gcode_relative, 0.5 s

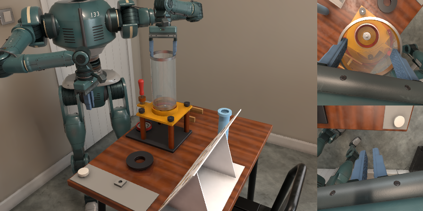R 405 -12 264, 0 0 -100, 87 -50 0, 12. L 334 314 414, 24 -10 -96, -38 -92 0, 84. Base. Camera 1491 34 818, -86 19 -47, 23 97 -4

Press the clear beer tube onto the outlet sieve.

T2 G91 G1 X-0.3 Y0.2 Z-17.2 A-0.1 B-0.1 C0.0 S92.9
